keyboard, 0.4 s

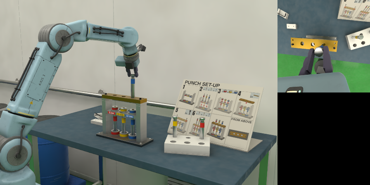R -17 175 1397, 16 87 47, 93 2 -36, 24. Base. Camera 497, 0 18 98, 100 0 0

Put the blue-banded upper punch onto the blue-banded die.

> f32 x24
